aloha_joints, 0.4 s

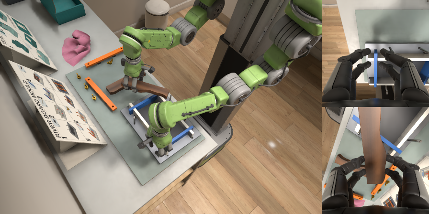R joints -4 -24 78 65 108 164 77, 455 -163 966, 1 3 -100, 83 56 2, 45, tips 18 -30 146, 18 31 146, -18 30 146, -18 -30 146. L joints -8 1 70 38 127 139 -138, 549 130 946, 0 0 -100, -4 -100 0, 20, tips 19 18 147, 18 -18 147, -18 -18 146, -18 17 146. Torso joints 742. Base. Camera 794 357 1789, -37 -37 -85, -78 62 7
[-0.144, 0.010, 1.217, 0.663, 2.209, 2.429, -2.402, 0.16, 0.019, 0.018, 0.147, 0.018, -0.018, 0.147, -0.018, -0.018, 0.146, -0.018, 0.017, 0.146, -0.074, -0.424, 1.356, 1.140, 1.883, 2.855, 1.350, 0.36, 0.018, -0.030, 0.146, 0.018, 0.031, 0.146, -0.018, 0.030, 0.146, -0.018, -0.030, 0.146, 0.742, 0.000, 0.000, 0.000]

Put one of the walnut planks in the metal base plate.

[-0.144, 0.008, 1.218, 0.665, 2.210, 2.428, -2.401, 0.16, 0.019, 0.018, 0.146, 0.018, -0.018, 0.147, -0.018, -0.018, 0.146, -0.018, 0.018, 0.146, -0.357, -0.332, 1.143, 1.277, 1.879, 2.888, 2.131, 0.24, 0.018, -0.012, 0.141, 0.018, 0.004, 0.138, -0.018, 0.004, 0.137, -0.018, -0.004, 0.137, 0.742, 0.000, 0.000, 0.000]
